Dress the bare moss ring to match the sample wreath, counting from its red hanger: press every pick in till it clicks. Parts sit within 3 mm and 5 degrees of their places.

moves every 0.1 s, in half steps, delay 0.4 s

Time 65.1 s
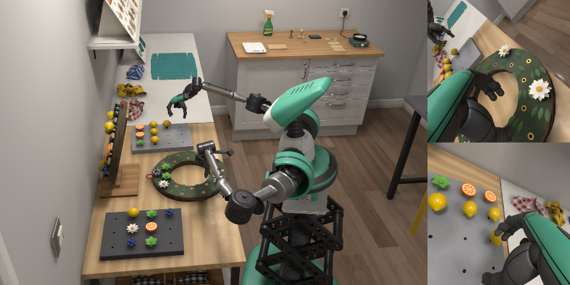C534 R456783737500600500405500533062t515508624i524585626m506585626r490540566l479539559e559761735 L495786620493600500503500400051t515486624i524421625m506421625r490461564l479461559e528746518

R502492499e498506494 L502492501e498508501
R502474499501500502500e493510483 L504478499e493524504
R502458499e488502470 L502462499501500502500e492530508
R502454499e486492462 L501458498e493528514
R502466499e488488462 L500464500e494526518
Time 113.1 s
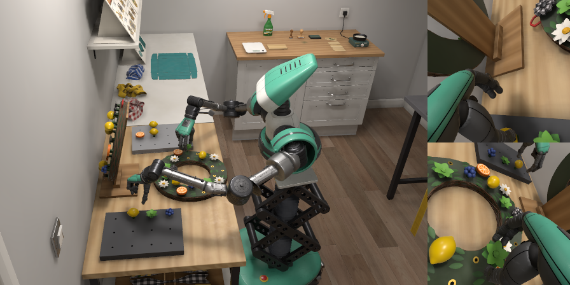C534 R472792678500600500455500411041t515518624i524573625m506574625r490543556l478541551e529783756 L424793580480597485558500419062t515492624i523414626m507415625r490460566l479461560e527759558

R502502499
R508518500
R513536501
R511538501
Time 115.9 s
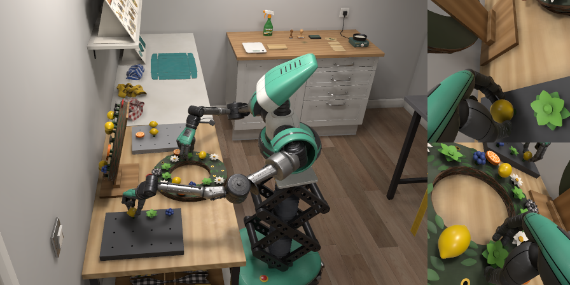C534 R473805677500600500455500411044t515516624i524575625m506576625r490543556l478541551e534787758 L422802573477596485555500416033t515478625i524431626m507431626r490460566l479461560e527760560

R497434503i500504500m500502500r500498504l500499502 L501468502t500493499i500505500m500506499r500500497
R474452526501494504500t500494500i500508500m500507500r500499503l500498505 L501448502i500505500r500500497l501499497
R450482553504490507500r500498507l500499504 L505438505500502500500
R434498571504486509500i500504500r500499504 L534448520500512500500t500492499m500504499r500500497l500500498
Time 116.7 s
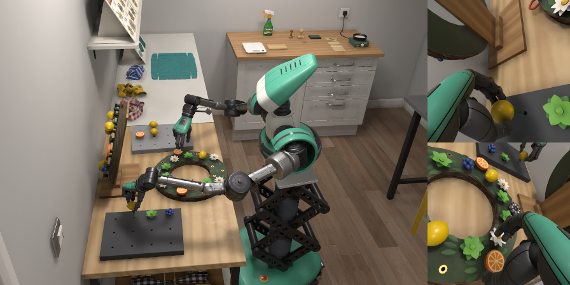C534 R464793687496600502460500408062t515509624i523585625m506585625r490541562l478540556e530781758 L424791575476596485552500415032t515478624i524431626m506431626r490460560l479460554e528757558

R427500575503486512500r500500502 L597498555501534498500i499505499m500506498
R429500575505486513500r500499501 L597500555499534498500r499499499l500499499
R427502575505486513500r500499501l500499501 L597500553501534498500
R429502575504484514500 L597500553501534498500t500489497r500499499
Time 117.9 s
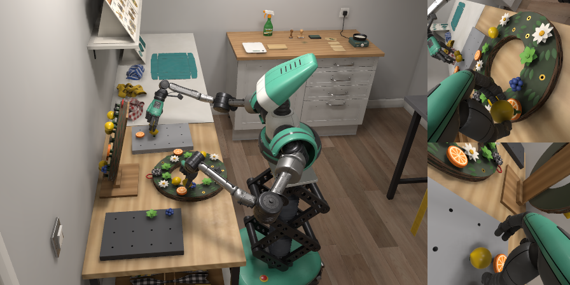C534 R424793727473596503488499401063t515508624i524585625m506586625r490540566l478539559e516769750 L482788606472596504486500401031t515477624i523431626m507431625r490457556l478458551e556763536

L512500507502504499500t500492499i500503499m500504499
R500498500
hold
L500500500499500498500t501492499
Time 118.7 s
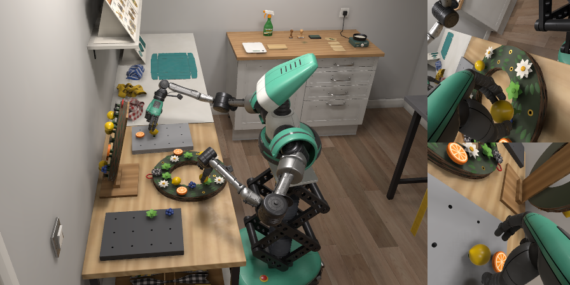C534 R424793727472596503488500401063t515508624i524585625m506586625r490540566l478539559e516769751 L495789613473596508471500404032t515478624i524431625m507430625r489457556l478458551e558763535

L501532496
L498522501
L497516505
L496512507
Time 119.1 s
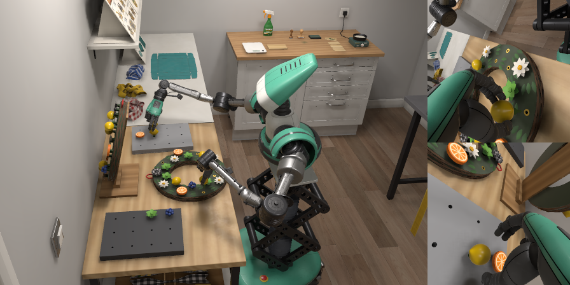C534 R424793727472596503488500401063t515508624i524585625m506586625r490540566l478539559e516769751 L495793613474596508471500404032t516478624i524431625m507430625r489457556l478458551e560764534

L497510505
L499508502
L500506500
hold
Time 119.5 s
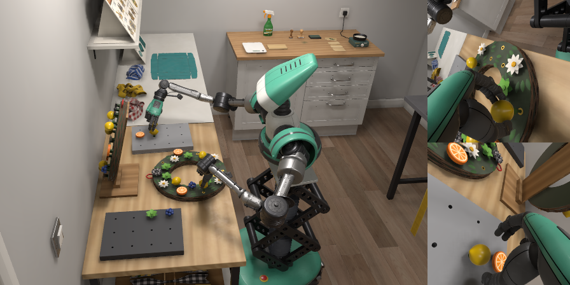C534 R424793727472596503488500401063t515508624i524585625m506586625r490540566l478539559e516769751 L495797613474596508471500404032t516478624i524431625m507430625r489457556l478458551e560766535

hold
hold
R502514499 L502508499e505494495
R502530499 L504518499
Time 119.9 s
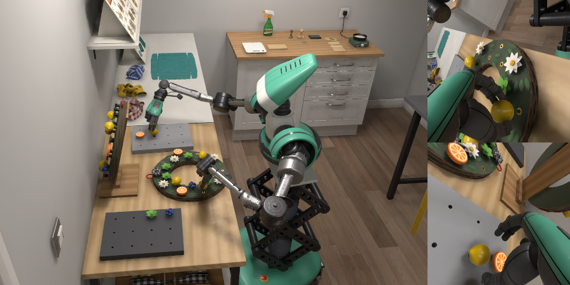C534 R424793727472596503488500401063t515508624i524585625m506586625r490540566l478539559e516769751 L494799613474596508471500404032t516478624i524431625m507430625r489457556l478458551e559766535

R502542499 L502524499
R500538500t500504500i500497500m500498500 L502524499
R500530500t500509500i500491500m500492500 L500516500
R500518500t500513500i500488500m500488500 Lt500493499i499502500
Rt500512500i500488500m501488500 L500502500t501498500i500501500m500501500
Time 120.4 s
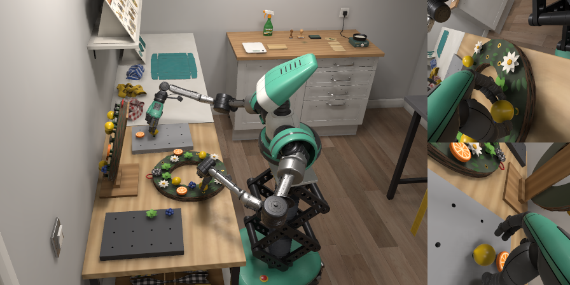C534 R424798727473596503488500401063t515508624i524585625m506586625r490540566l478539559e517772751 L495802613474596508471500404032t516478624i524431625m507430625r489457556l478458551e560766534

Rt500510500i500488500m501489500 L500494500t501500500i500499500m500499500
Rt500509500i500489500m500489500 Lt501501500i500498500m500499500
Rt500499500i500500499m500499500 L498492501t500502500i500498500m500498500
Rt501504499i500500499r500500499 L500478500t500502500i500497500m500498500
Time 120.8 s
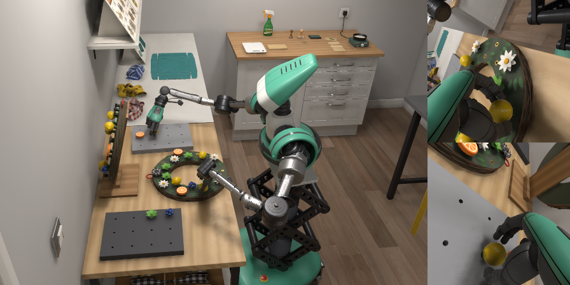C534 R424803727472596503488500401040t515520624i524573625m506574625r490540566l478539559e518773751 L495803613474596508471500404032t515478624i524431625m507430625r489457556l478458551e561766534

R500498500t501510498i499499499m500500499r500500497l501501498 L500462500t500505500i500494500m500494500r500501501l500501501
R500486500t501512497i499496499m500497498 L500442500i500493500m500494500l500501504
R500468500t500510498r500500497l501501497 L497436497t500501500i500498500m500498500r500502506l500501503
R500448500t500510498i499492499m500493498r500500497 L474456472499492498500t499504500i500495500m500495500r500501504l501501505
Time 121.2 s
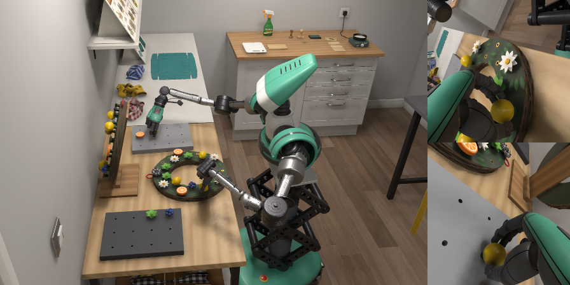C534 R424803727472596503488500401035t515520625i524570625m507571625r490540566l478539559e517773751 L495801613474596508471500404037t516480625i524428625m507428625r489457556l478458551e560766534

R502440493502498499500r500500497l500500498 L446490444499484496500t499508500i500492500m500491500r501503504l501501504
R512454460502486499500r500500497l500500498 L429508426498480494500r500501505l501501504
R523478424499474498500t501511498i500494499r500500497l500500498 L425512418498478492500t500505500
R532494401499466498500 L422512417498478494500r500499503e479494508
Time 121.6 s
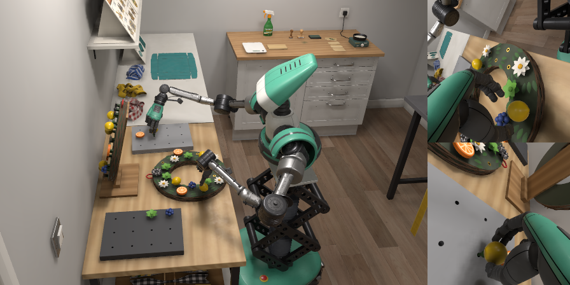C534 R424797727472596503488500401033t515523624i524570625m507571625r490540562l479540556e517771751 L493790611474596507473500404046t516484625i524423625m507423625r490459560l478460555e558763535

R535496396500464500500m499495499r500501497l500501498 L422512417498478494500l500500501
R536496393500464500500 L423510419498478494500r500500501
R534494394500464500500e483504465 L426510422498478494500
R534494392498464501500r499501499l500501498e479500460 L437508434499480496500
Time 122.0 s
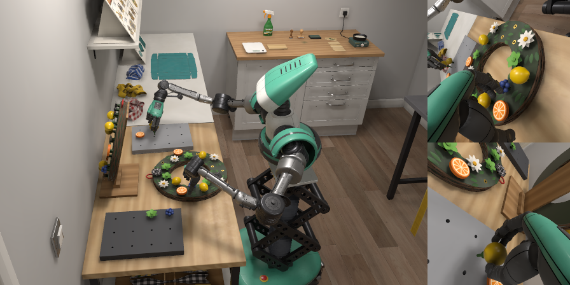C534 R428791714473596499503500400033t515522624i524569626m507570625r490540559l479540554e514771748 L477792596478598503487501401062t515491625i524415625m507414625r490460565l479461559e555763536

R534494394499464498500 L454508452498486499500
R534494392499464498500 L476504473498492501500
R533494396500466500500r500502499
R529496414498472501500
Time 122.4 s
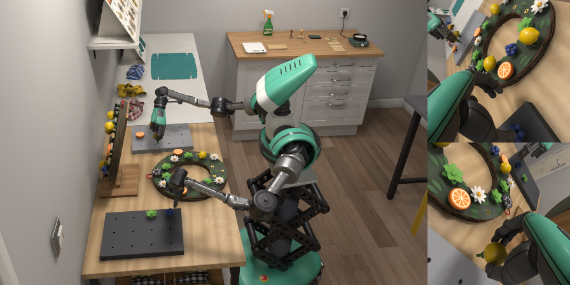C534 R435790692473596493528501404032t515522624i524569626m506570625r490541557l478541552e511772741 L463794580483598500502501400062t515492625i524415625m507414625r490460566l478461560e548763540

R521496439498478501500
R510496468
R503498489499496498500
hold
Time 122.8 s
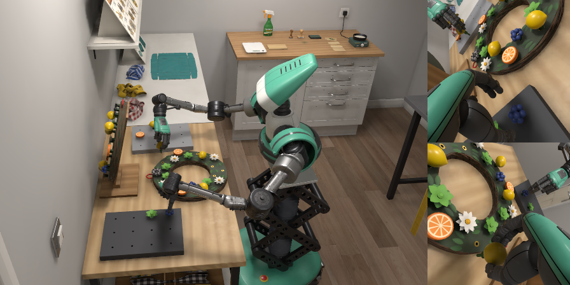C534 R442789671476596487550501413032t515522624i524569626m506570625r490543556l478542551e507772730 L459795577483598499506500400062t515492625i524415625m507414625r490460566l478461560e546762541

hold
R502518506
R503534510
R501538510
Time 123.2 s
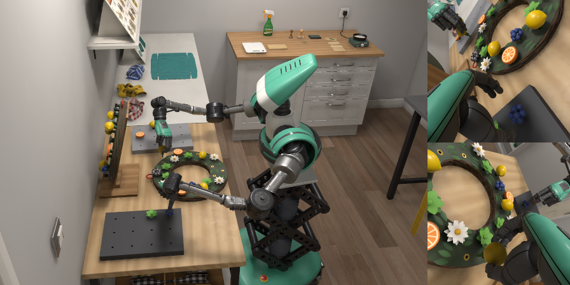C534 R443789667477596485555500416032t515522624i524569626m506570625r490543556l478542551e505772727 L459795577482598499506500400062t515492625i524415625m507414625r490460566l478461560e546762541

R499528504
R499520496
R498514492501500502500 L500498500
R498510492
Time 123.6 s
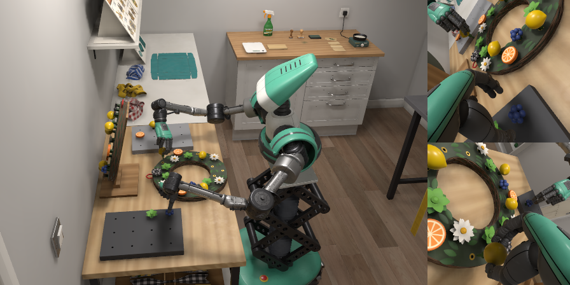C534 R443794668477596485555500416032t515522624i524569626m506570625r490543556l478542551e507774728 L459795577482598499506500400062t515492625i524415625m507414625r490460566l478461560e546762541

R499508496
R499506498
R500504500
hold
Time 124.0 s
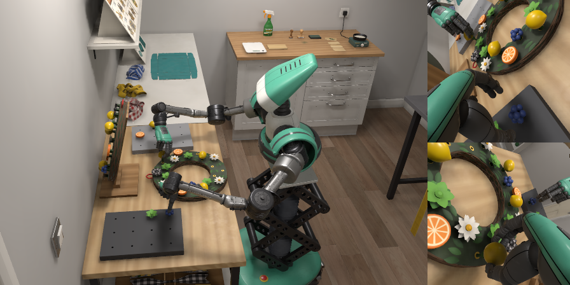C534 R443798667477596485555500416032t515522624i524569626m506570625r490543556l478542551e507776728 L459795577482598499506500400062t515492625i524415625m507414625r490460566l478461560e546762541

hold
hold
R502508506 L500518500
R502518508 L499538498
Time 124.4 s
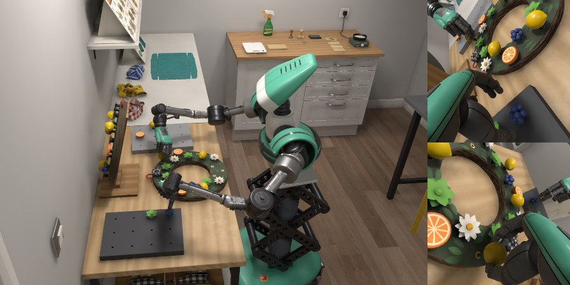C534 R442799667477596485555500416032t515522624i524569626m506570625r490543556l478542551e507776728 L459794577482598499506500400062t515492625i524415625m507414625r490460566l478461560e546762541

R502524506 L501546498
R499524504 L500540500t500498500i500503500m500503500
R499516502i498494499m501495499 L500530500t500492500i500508500m500508500
Rt501508499i499495499m501496499 L500518500t500489500i500512500m500512500
R501504502t501503500i500499500m500498500 Lt500489500i500512500m500512500
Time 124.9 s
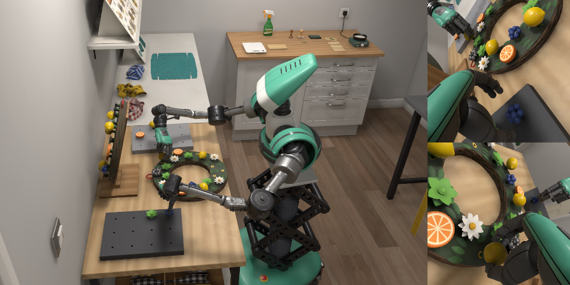C534 R443801668477596485555500416032t515522624i524569626m506570625r490543556l478542551e508778728 L459799577482598499506500400062t515492625i524415625m507414625r490460566l478461560e547764541

R501496502t501499500i501501500m499500500 Lt500490500i500512500m500512500
R501494502t501499500i501502500m499501500 Lt500490500i500511500m500512500
R501492502t501498500i500502500m500501500 L501498502t500489500i500506500m500506500
R500478500t500497500i500502500m500502500 Lt500498499i499502499m500501499
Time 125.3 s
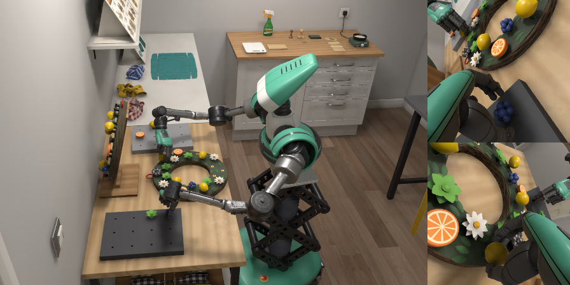C534 R443802668476596485555500416032t514523624i524568626m506571625r490543556l478542551e509778728 L460805576482598499506500400044t515483625i524425625m507424625r490460566l478461560e547766541

R500462500t500494500i500507500m500505500r500499501l500499501 L500498500t501493498i499503499m499502498r500500498l501500499
R500442500t500496500r500499502 L500486500t502489496i499505498m499505497r500500497l501500497
R500436506499502498500t500499500i499502500m501501500r500498506l500499504 L500468500t502488497
R491454536500512500500t500496500i499505500m501504500r500499504l500499504 L500448500t501487497i499508498m500507498r500500497l501500497
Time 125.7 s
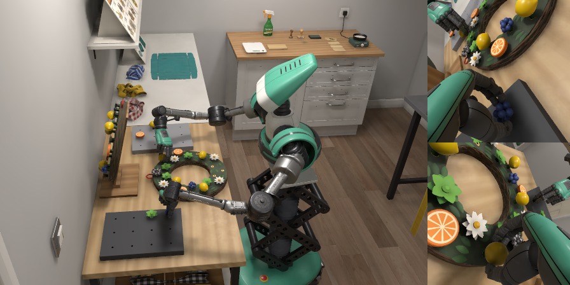C534 R443801668477596485555500416037t515521624i524571626m506573626r490543556l478542551e508777728 L459805577482598499506500400030t515478626i524433626m507432627r490460566l478461560e547766541

R481484571500522500500t500491500i499509500m501508500r500499507l501499506 L502438508t500491499i499506499m500505499r500500497l501500497
R473502596500530500500l501499504e519500557 L509446541499504498500
R471506603500532500500t500495500r500499504l501499504e522498558 L516462576499508498500i499505499r500500497l500500498e490490503
R471506603500532500500l500500502 L522474598500510500500t501490498l500500498
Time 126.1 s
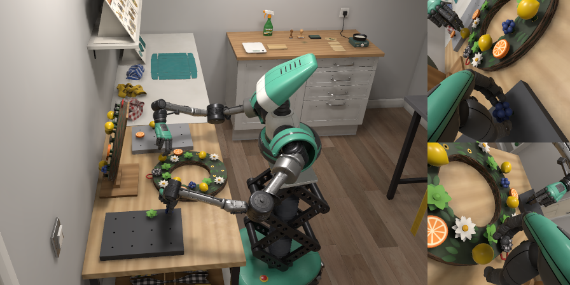C534 R442790669477596485554500416045t515517624i524577626m506577626r490541560l478541553e506773729 L459801577482598499506500400030t515477624i524433625m506432625r490460563l479461557e547764541

R473504600500532500500l500500501 L523472602500508500500
R473504600500534500500 L526474605502508499500r500499498l500499498
R471506603500534500500 L526474605502510499500
R471506603500534500500 L524476607502510499500
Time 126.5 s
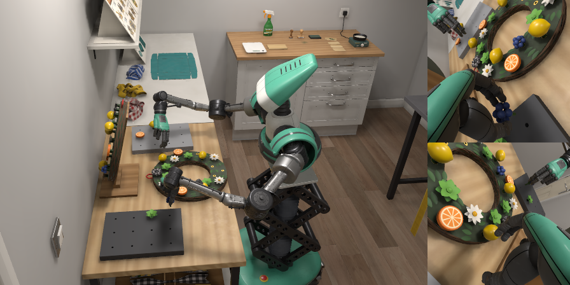C534 R437790688474596491535500406062t515508624i523586626m507585626r490540565l479539559e511773740 L462791587483599499502500400030t515478625i524433626m506433625r490460560l479461554e545762542

R471504601500532500500 L524478607500510500500r500498499l500499499e468494527
R473504600502532499500 L524488607500510500500
R471504601502532501500 L524494607500510500500
R471504601501534502500 L526500607502510499500
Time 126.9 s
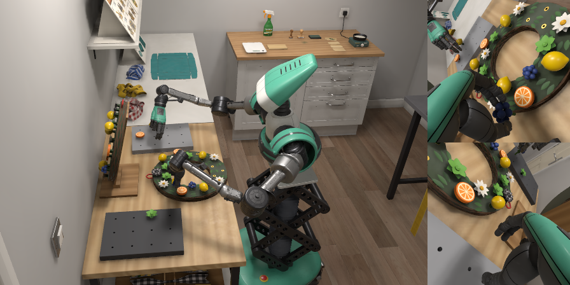C534 R431791709473596496512500401063t515508624i523586626m507585626r490540566l479539559e515772748 L467786608483599501496500400030t515478624i524433626m506433625r490460557l479460552e539763546

R472504598501532502500 L524500607502510501500
R478504580500526500500 L524500607502510501500
R484502558502520499500 L524498607500510500500e461496556
R492500531 L526498607500510500500e462492560
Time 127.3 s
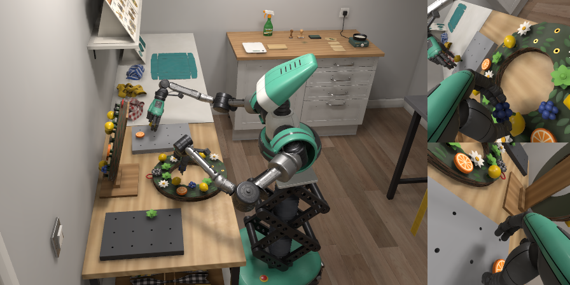C534 R425793730473596503489500401063t515508624i523586626m507585626r490540566l479539559e516769752 L472784630483599501489499401030t515478624i524433626m506433625r490458557l478459551e532763554

R497498511502504501500 L526500607502510499500e465494563
L526500607502510499500t501488498i499506499r499499499l500499500
L524502607501508502500t501487497m500506498
L524514605501508502500
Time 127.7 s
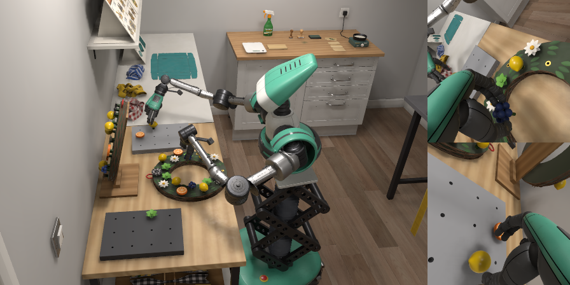C534 R421793746474596507471500404063t515508624i523586626m507585626r490540566l479539559e516765753 L477784652483599502482499402030t515478624i524433626m506433625r490458557l478459551e524762566

L523530595501508502500
L517536574502508499500i499507498
L514530552
L507516527
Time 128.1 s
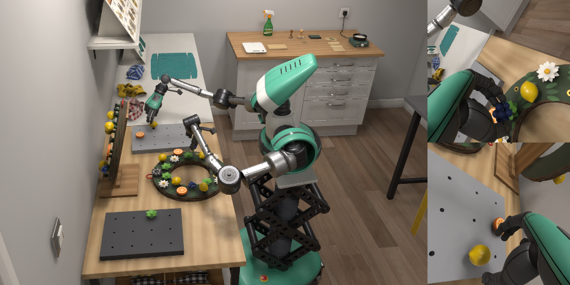C534 R421793746474596508471500404063t515508624i523586626m507585626r490540566l479539559e516765753 L483784674483599503476499403029t515477624i524433626m506433625r490457556l478458551e518762581

Lt501489498i500505498m500505498
L500500500t501491499i500505499
hold
Lm500504499
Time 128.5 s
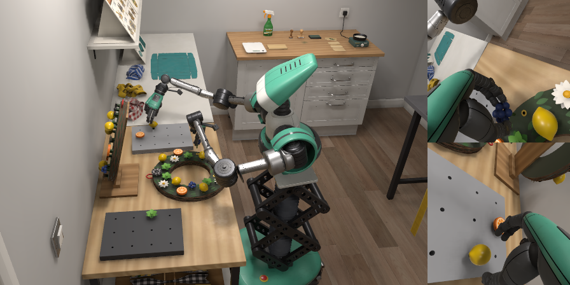C534 R421793746474596508471500404063t515508624i523586626m507585626r490540566l479539559e516765753 L486791688484599505471500404029t515477624i524434626m506433625r490457556l478458551e516764590

Li499504499
L501510496
L504528491
L504538491e505512486
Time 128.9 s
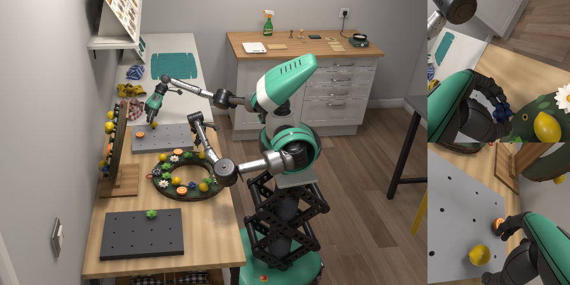C534 R421793746474596508471500404063t515508624i523586626m507585626r490540566l479539559e516765753 L486791689484599505471500404030t514478625i524434626m506433625r490457556l478458551e516764590

L501534496
L498522501501502502500
L497516505
L497512505500500500500
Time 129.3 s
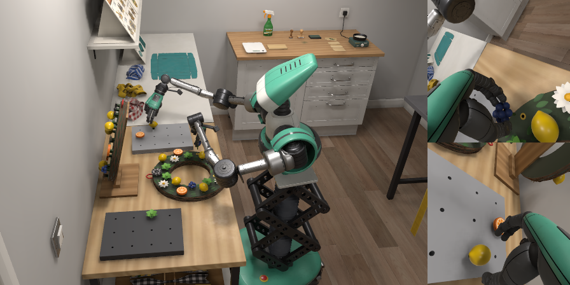C534 R421793746474596508471500404063t515508624i523586626m507585626r490540566l479539559e516765753 L487795688484599505471500404030t515478625i524433626m507432625r490457556l478458551e517766588

L497510505
L499506502
L500504500
L502504499
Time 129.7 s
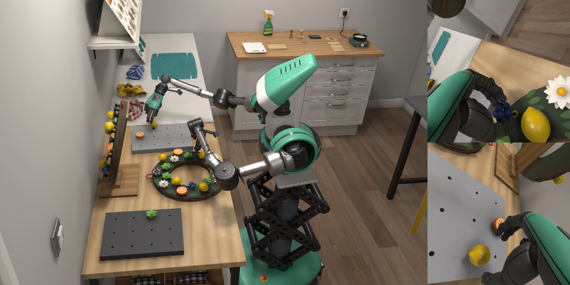C534 R421793746474596508471500404063t515508624i523586626m507585626r490540566l479539559e516765753 L486799688483598505471500404030t515478625i524433626m507432626r490457556l478458551e517768588

hold
hold
Lt502490498
hold
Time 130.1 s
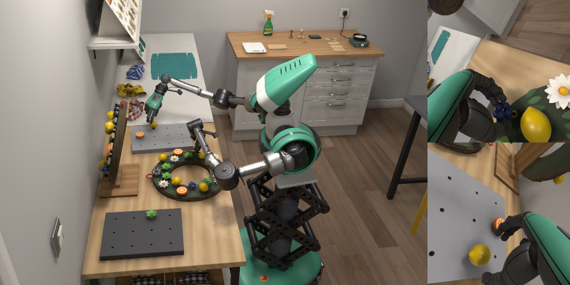C534 R421793746474596508471500404063t515508624i523586626m507585626r490540566l479539559e516765753 L486801688484599505471500404030t515478625i524433626m507432626r490457556l478458551e517768589

R500508500 L500504500
R500524500 L501512502
R502536499 L501522502
R502540501 L501524502
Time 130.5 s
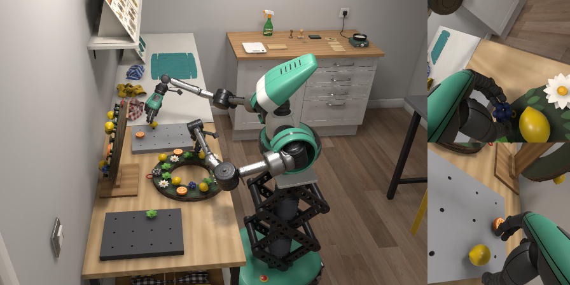C534 R421793746474596508471500404063t515508624i523586626m507585626r490540566l479539559e516766753 L486801688483598505471500404030t515478625i524433626m507432626r490457556l478458551e517768589

R501534502t500506500i500496500m500494500 L500520500
R500524500t500511500i500491500m500489500 L500516500t501489498i499505499
R498514501t500512500i500490500m500488500 L498510501t501494499i500502499m500502499
Rt500511500i500489500m500487500 L498502501t501500500i500499500m500500501
